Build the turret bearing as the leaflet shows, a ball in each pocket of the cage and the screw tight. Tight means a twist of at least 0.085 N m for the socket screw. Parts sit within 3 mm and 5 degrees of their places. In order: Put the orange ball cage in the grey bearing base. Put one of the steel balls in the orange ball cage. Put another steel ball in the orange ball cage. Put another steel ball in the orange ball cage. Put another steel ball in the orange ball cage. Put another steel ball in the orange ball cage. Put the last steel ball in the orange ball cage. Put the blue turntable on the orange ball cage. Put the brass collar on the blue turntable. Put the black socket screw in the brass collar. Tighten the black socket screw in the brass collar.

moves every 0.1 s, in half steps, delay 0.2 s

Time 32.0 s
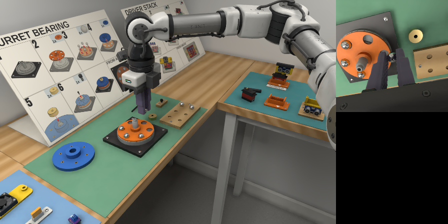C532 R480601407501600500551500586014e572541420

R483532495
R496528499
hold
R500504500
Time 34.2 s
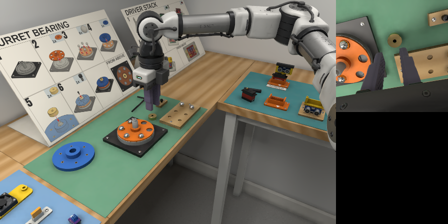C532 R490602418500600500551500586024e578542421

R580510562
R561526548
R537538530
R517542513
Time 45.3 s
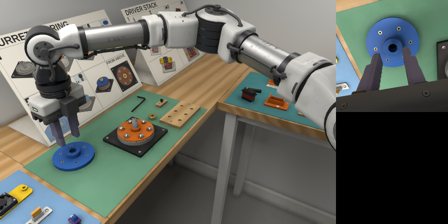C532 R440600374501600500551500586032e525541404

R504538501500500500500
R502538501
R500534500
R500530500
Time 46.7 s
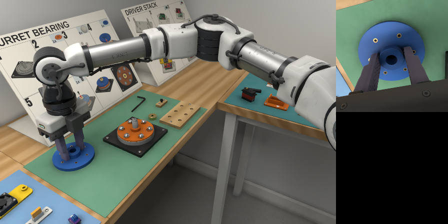C532 R441611374500600500551500586036e526546405

R500488500
R500468500
R505438504
R516414509500498500500
R541416523
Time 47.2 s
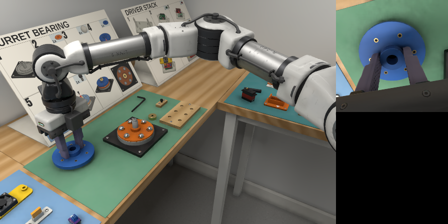C532 R441608374500600500551500586035e526545405

R571444540
R594476556
R603492560
R603498560501498498500
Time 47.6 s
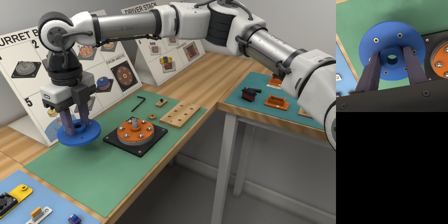C532 R446595377500600500551500586035e534537408

R599502559
R585506551
R560514535
R534514519500498500500
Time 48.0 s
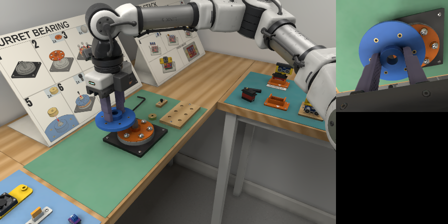C532 R468593391500600501550499587035e555536417

R514510508
hold
hold
hold
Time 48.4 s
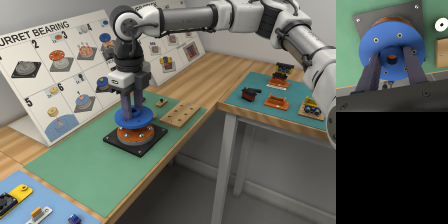C532 R477595396500600501549500587035e565537419

R500504500
R500508500
R500512500
R500514500
R500516500
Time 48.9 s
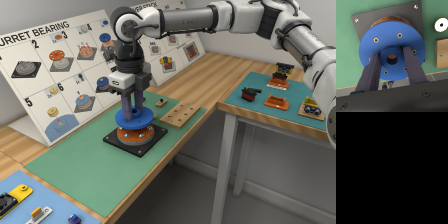C532 R477596396500600501549500587035e565538419

R500518500
R498520499
R498520499
R500518500
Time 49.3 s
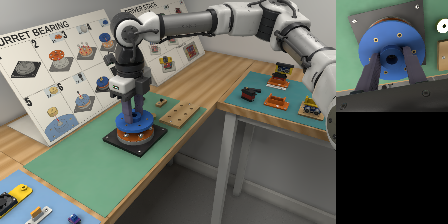C532 R477599396500600501549500587035e565539419

R500514500
R500508500
hold
hold
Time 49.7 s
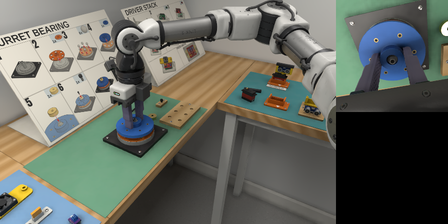C532 R477603396500600501549500587035e565541420

hold
R500502500500500500510
R500502500500500500506
hold
hold
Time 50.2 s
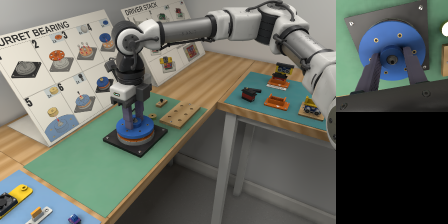C532 R477603396500600500549500587035e565541420

R500498500
R500480500
R501464504500502500500
R511460526
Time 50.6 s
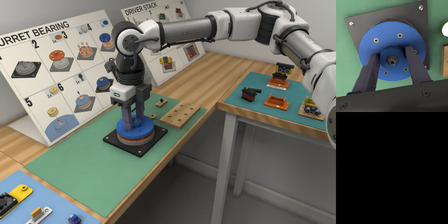C532 R477603396500600500549500587041e565541420

R524470551
R535482577500502500500
R540496589
R539518585
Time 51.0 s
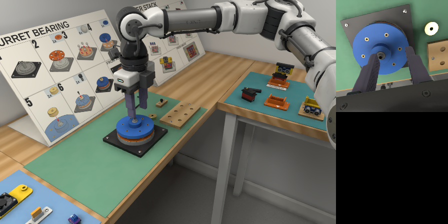C532 R480596403500600500550500587041e568538419

R532538568
R519546541501502498500
R507542517
R501526504
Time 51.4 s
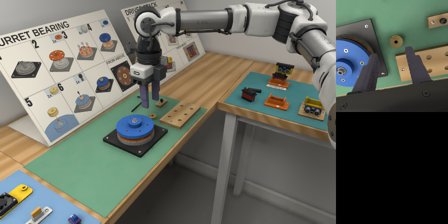C532 R487600418500600500551500586041e577541420

hold
hold
hold
R498518499500500500493
R498536499
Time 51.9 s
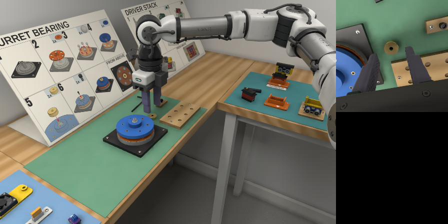C532 R487605419500600500551500586041e577544421

R498544499
R500538500
R500524500
hold
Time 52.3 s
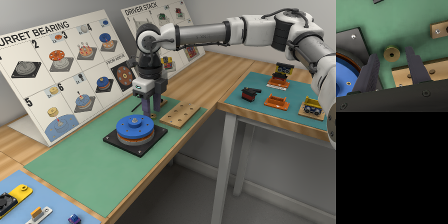C532 R487611419500600500551500586035e577546421

hold
hold
hold
hold
R500500500500500500466
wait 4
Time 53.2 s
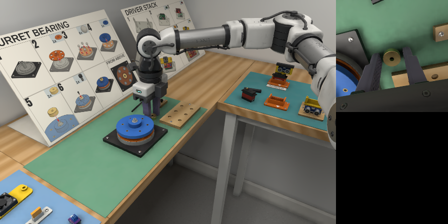C532 R487613419500600500551500586034e577548421

hold
R500490500
R500472500
R499446496
R495422488
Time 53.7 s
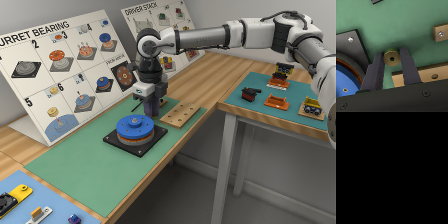C532 R487613419500600500551500586025e577548421

R486420469
R472438439
R463466416
R459486406
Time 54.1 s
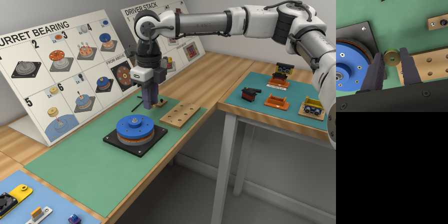C532 R486599417500600500552500586025e576541420

R467502421499500502500
R477512445
R488514471
R493510488
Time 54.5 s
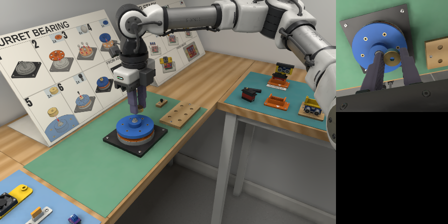C532 R479595400500600501551499586025e567537419

hold
R500500500
hold
hold
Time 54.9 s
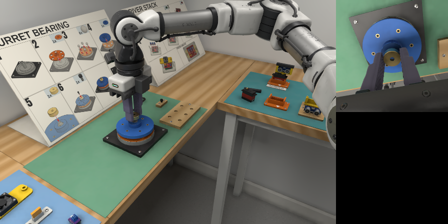C532 R477597396500600500551500586025e565538419

R500502500
R500504500
R500508500
R500510500
R500512500
R500510500
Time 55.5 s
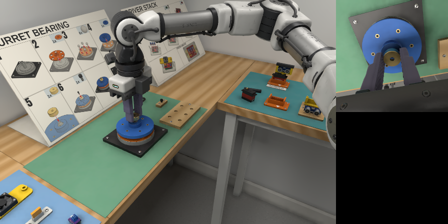C532 R477598396500600500551500586025e565539419

R500506500
hold
hold
R500502500498500499510
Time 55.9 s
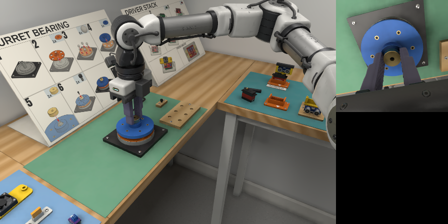C532 R477600396500600500551500586025e565540419

R500502500498500499509
hold
hold
hold
hold
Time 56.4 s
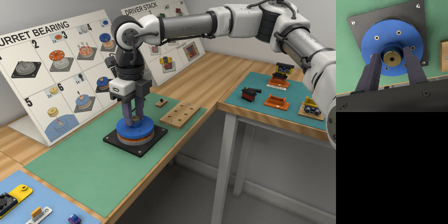C532 R477600396500600500551500586034e565540419

R500492500
R500480500
R506472514500498500500
R516470538
R526478566500496500500
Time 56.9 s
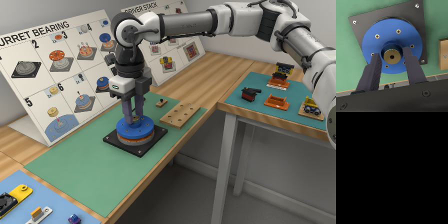C532 R477598396500600500551500586034e565539419

R535490586
R537498597500496500500
R539500600
R539500600500496500500
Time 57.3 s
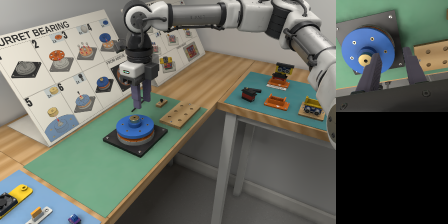C532 R482594410500600500549500587034e571538420

R541500600
R538508595502496499500
R533524585
R523538561
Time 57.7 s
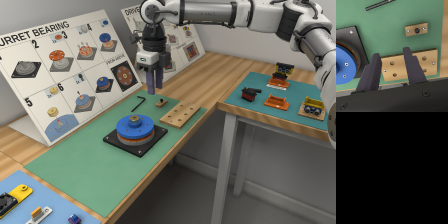C532 R490594430500600499547501588034e579540420

R512542531500498500500
R502532507
R500516500
hold
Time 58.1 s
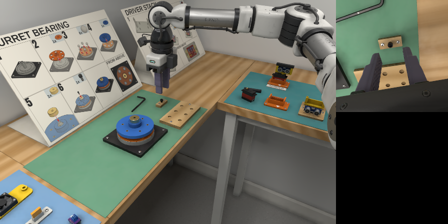C532 R494601440500600500545500589034e582544421

R500500500
hold
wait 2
R496516499500500500486
R494532500
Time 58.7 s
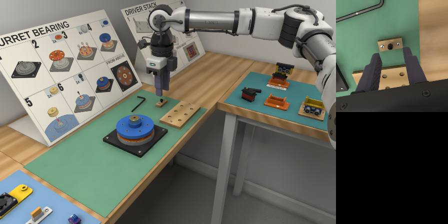C532 R494602440500600500545500589034e582545421

R494542500
R498536501
R500522500
R500510500
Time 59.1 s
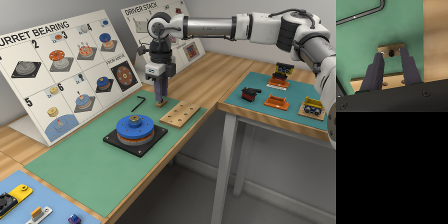C532 R493607440500600500545500589026e581547421

hold
hold
hold
hold
hold
R500500500500500500480
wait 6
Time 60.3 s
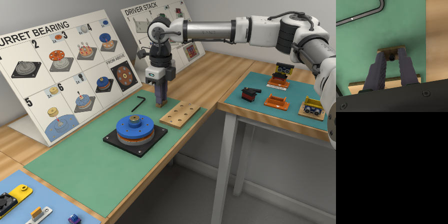C532 R493610440500600500545500589020e581549421

hold
hold
hold
R500492500500496500500
R500480500500492500500
